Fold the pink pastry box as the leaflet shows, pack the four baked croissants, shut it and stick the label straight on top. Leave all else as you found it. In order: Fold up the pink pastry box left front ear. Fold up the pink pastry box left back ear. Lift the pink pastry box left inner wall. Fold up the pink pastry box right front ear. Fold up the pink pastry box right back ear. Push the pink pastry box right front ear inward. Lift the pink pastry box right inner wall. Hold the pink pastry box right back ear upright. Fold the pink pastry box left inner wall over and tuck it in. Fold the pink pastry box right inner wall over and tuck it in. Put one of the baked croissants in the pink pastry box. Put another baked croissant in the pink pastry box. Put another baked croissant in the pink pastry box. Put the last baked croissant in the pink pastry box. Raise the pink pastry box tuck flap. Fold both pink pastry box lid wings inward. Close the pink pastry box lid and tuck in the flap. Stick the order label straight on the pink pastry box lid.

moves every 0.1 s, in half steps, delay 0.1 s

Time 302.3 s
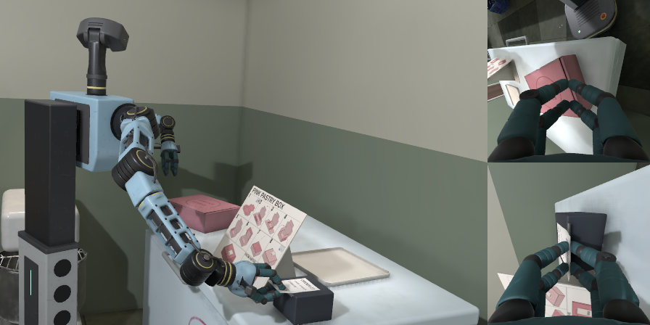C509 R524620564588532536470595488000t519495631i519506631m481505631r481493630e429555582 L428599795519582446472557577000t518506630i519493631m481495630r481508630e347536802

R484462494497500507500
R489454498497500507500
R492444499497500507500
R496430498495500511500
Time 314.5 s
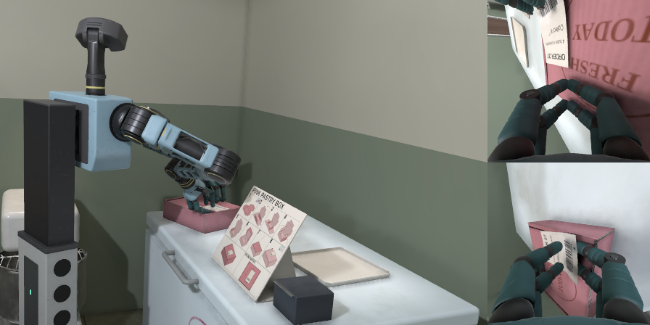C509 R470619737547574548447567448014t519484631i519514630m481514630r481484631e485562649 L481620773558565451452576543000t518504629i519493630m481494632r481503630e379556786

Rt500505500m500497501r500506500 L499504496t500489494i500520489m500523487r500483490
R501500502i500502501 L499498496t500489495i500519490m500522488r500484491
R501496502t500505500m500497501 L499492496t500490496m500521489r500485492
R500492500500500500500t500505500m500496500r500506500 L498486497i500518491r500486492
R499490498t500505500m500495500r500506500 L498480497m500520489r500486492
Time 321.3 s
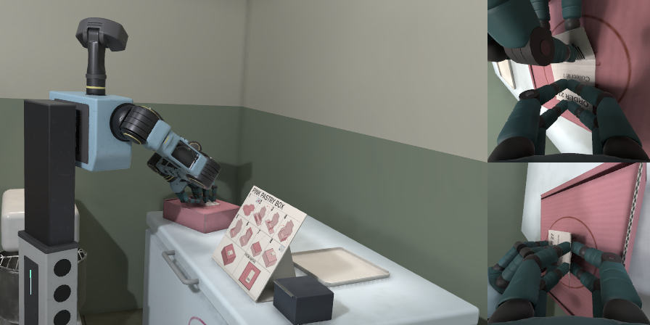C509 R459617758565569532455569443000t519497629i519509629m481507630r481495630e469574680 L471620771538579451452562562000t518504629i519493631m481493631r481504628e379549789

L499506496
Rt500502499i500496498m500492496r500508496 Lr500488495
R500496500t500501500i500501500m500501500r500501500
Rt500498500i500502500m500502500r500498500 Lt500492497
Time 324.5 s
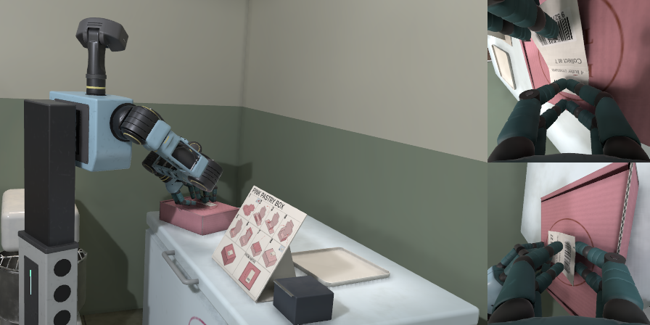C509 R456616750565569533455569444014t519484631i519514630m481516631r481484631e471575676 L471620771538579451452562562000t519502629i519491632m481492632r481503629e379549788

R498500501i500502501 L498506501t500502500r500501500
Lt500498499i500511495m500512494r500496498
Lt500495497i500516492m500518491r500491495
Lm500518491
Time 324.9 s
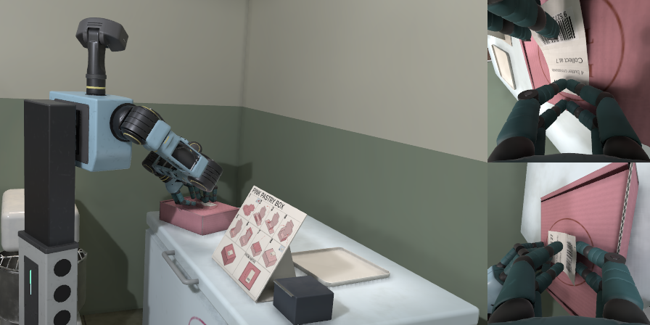C509 R456616751565569532455569444016t519484631i519516631m481516631r481484631e470575676 L471620771538579451452562562000t519503628i519491631m481492632r481503628e379549788

Lt500501500i500507497m500509496r500500499
Lt500504501i500503499m500505498r500504501
hold
Rt500488500i500514500m500512500r500487500
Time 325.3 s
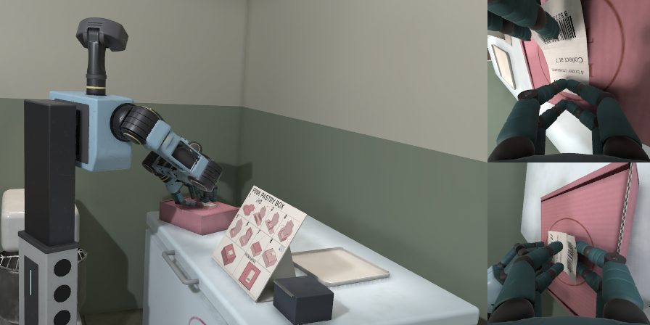C509 R456616751565569533455569444016t519484631i519516631m481516631r481484631e470575676 L471620771538579451452562562000t519503628i519491631m481492632r481504627e379549788

R500498500500498503500t500482500i500523499m500518500r500482500 L497508502t499500500i500509496m500510495r500498499
R501496502502498506500i500524499r500483500 L497510502t500496498i500514493m500515492r500493496
R503494500503498508500i500512499m500514500 L497512502i500514492m500515491r500493496
R504496502503498508500i500501500m500513500 Lt500500499i500510495m500511494r500497498
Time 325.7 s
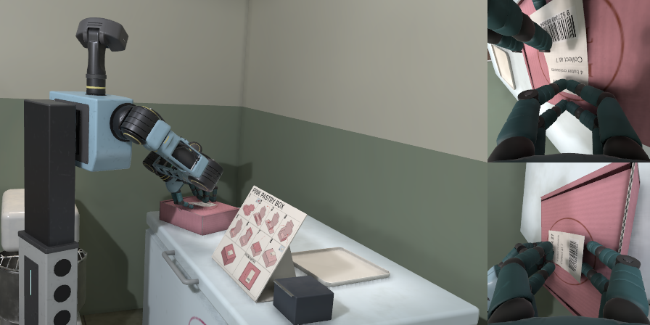C509 R456615751563570533454569444052t519468631i519536631m481526631r481469631e471575675 L471620771538579451452562562000t519502627i519492630m481493631r481503626e379549788

R505496504502496506500m500513500 L497510500t500505502i500502499m500503498r500505502
R505494504502496506500t500499500m500513500 Lt500509504i500497501m500498501r500511504
R504494502502496506500i500498500m500512500 Lt500510504m500498501r500512504
R503494500503498508500m500511500 Li500498501
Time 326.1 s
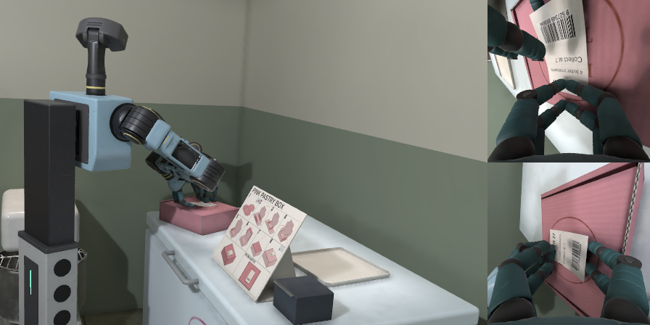C509 R457614751560571536453568444053t519466631i519535631m481533630r481466631e472574674 L471620771538579451452562562000t519502627i519489631m481490631r481503626e379550788

R503494500503498508500m500509501
R503494500503498508500 Lt500508504i500501500m500501500r500511505
R503494500502498506500 Lt500512504i500498500m500499500r500514505
R500494500502496506500m500503501 Lt500508503i500505497m500506497r500508503
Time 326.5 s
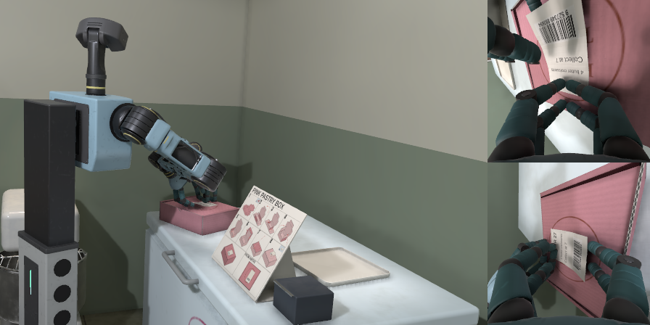C509 R457613751557573538450567445052t519466631i519534631m481539631r481466631e474574672 L471620771538579451452562562000t519503627i519488631m481490632r481504625e379550788

R503494500502496506500m500501500 Lt500503501i500511495m500512494r500502501
R502494499503498508500m500497500 Lt499500500i500516492m500516491r500497499
R500494497503498508500m500494500 Lt500500501i500513494m500514493
R498496497503498508500m500494500 Lt500501501
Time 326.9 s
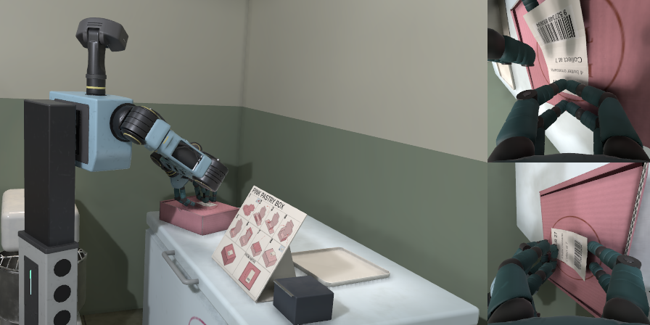C509 R457612751553575539449566445052t519466631i519534631m481540631r481466631e475573670 L471621771538579451452562562000t519502626i519492629m481493630r481503625e379550788

R499498496502496506500m500495500 Lt500507504i500503499m500504499r500507504
R499500496502498506500 Lt500509504i500499500m500501500r500510505
Lt500510504r500510504
R497500500501500502500 Lt500506502i500506497m500507496r500505502
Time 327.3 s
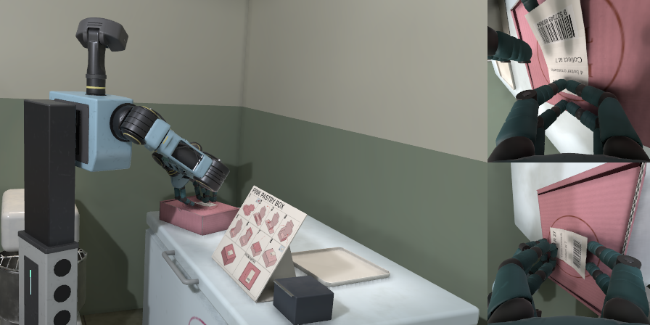C509 R457612751550576541447564445052t519466631i519534631m481535631r481466631e476573668 L471620771538579451452562562000t519503626i519490630m481492631r481504625e379550788

Lt500502500i500513494m500513493r500499499
Lm500513493
hold
Lt500505503i500505498m500506497r500504503
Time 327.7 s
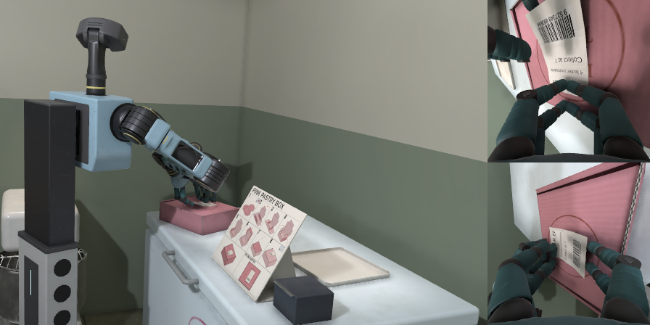C509 R457612751549576542447564445052t519466631i519534631m481534631r481466631e476573667 L471621771538579451452562562000t519503625i519492629m481493630r481503624e379550788

Lt500510505i500499501m500499500r500511505
Li500498501
Lt500506502i500505497m500506497r500505502
Lt500502501i500512494m500512494r500499500
hold
Li500510495
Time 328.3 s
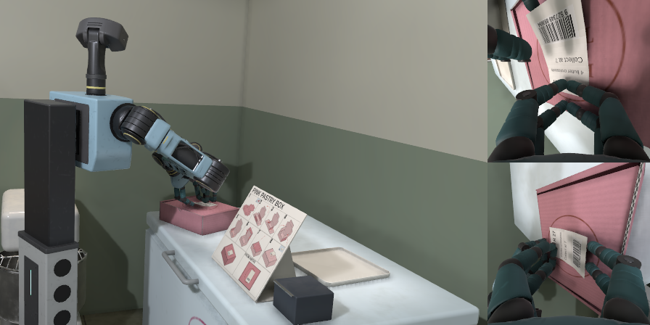C509 R457612751549576542447564445052t519466631i519534631m481534631r481466631e476573667 L471621771538579451452562562000t519503625i519491629m481493630r481504624e379550788

Lr500501500
Lt500509504i500499500m500501500r500510504
Lt500511505i500498501m500498501r500512505
Lt500510504m500499500
Lt500506502i500506497m500506496r500505502
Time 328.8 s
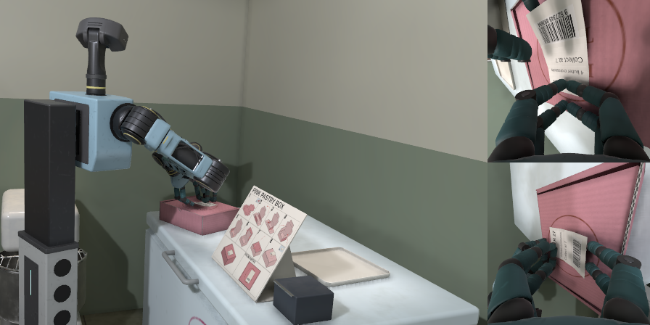C509 R457612751549576542447564445052t519466631i519534631m481534631r481466631e476573667 L471620770538579451452562562000t519504625i519490630m481491630r481505624e379550788

R499498498t500506500i500494500m500494500r500506500 Lt500502501i500511494m500512494r500499500
R497496482t500512500i500488500m500488500r500512500 L497504502i500511494
R494494465t500512500i500488500m500488500 L497498502m500510495r500500501
R501496450500498500500t500512500i500488500m500487500r500512500 L496492501t500506503i500505498m500505498r500504502
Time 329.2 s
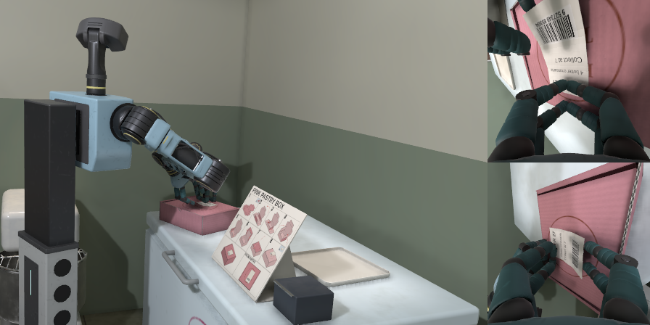C509 R457612749549576542447564445038t519473631i519528631m481528631r481472631e476573667 L471621771538579451452562562000t519503625i519492628m481494629r481504624e379550788

R510496446503498500500t500501500i500498500m500497499r500502500 L497488500t500510504i500497501m500497501r500511504
R520500446506498501500t500505499i500493498m500492498r500508498 L498484497500500497500t500509504r500510504
R526502447506496501500t500504500i500495500m500496500r500505500 L502484496499498496500t500505502i500499500m500499500r500506502
R529502447506496501500i500496500r500504500 L507486493499494491500t500498500i500507498m500508497r500496499
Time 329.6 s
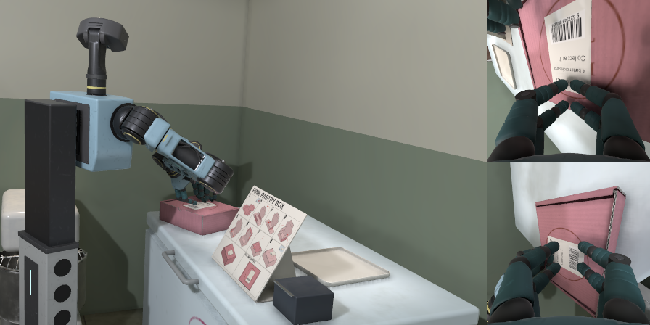C509 R459611741549576544447565446023t519480631i519520630m481519630r481480630e479572659 L471619771538579451452562562004t519511628i519491629m481492629r481512627e379549789

R530502449506496501500t500500501i500500501m500501501r500500501 L513490491498492487500t500493497i500512495m500512494r500489496
R531504451506496501500t500504499i500495499m500494498r500506499 L517492486498490484500t500492498m500512495r500489497
R529508455t500501500i500501500m500499500r500499500 L518494484499488481500i500507497
R524514468503498500500t500504498i500495498m500494498r500505498 L518494484499488481500t500501501i500498501m500499501r500501501
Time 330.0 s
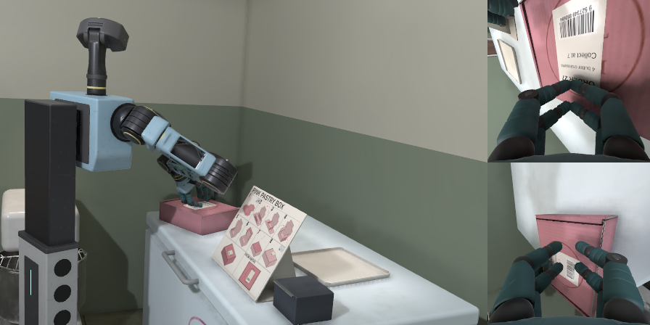C509 R464612733547575547448567446016t519484631i519516630m481516630r481484631e482569646 L474617769546575453453566559000t519508628i519496627m481497628r481509627e377549790

R518520484t500499501i500500501m500501501r500499501 L518494484499488481500t500504502i500495502m500496502r500504502e491506504
R512524499i500500501 L517498486498490484500r500504502e496506501
R509526506t500498501 L516500488498490484500t500500501i500500501m500501500r500500501
R507528507 L512506489t500494498i500508497m500508496r500493497
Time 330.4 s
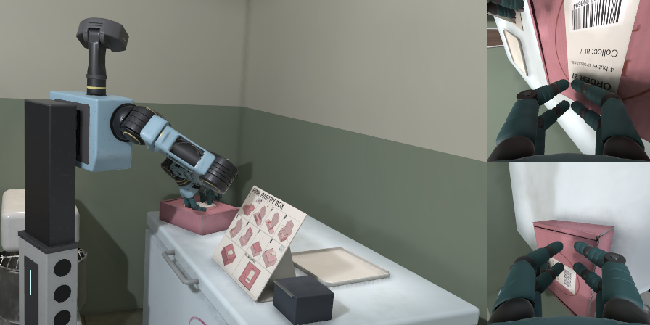C509 R467615730546574548448567447015t519484631i519516631m481515631r481484631e482567640 L477617767556570455456570556003t519511630i519492629m481494629r481512628e375549791

R506526508m500501500 L505510489t500491496i500512495m500512494r500488495
R503518505 L496514488t500493497
L488516484t500497499i500504498m500505498r500495498
Rm500502501 L477514475t500503501i500497501m500497501r500503501
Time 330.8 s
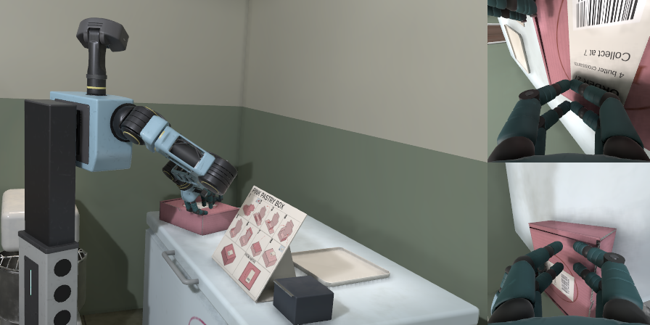C509 R468619731547574548448567447014t519484631i519514630m481514630r481484631e482568640 L478618765559568456458572555000t519507629i519496628m481497628r481509628e375551790

Ri500503501m500503501 L469510468i500496501
Ri500504501m500504501 L464508464t500503501i500501500m500499500r500500501
Ri500505502 L462506461t500499500i500508497m500507497r500493498
Rm500505502 L459506460t500497499i500511495m500511495r500489496e485478513
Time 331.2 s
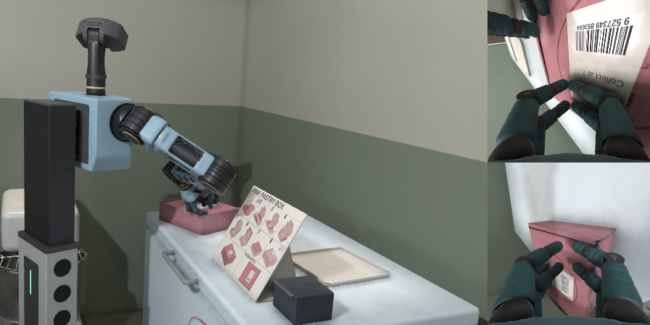C509 R468619731546574548448567447013t519484631i519513630m481514630r481484631e482569640 L474619760560568457458572555000t518506628i519493629m481496629r481510628e372549793

Ri500506502m500506502 L460506458i500511495m500511495r500490496e488476511
Ri500507502 L461506459r500490496e490472510
Rm500506502 L459504460
Ri500507502m500507503 L457504464t500497499m500510495
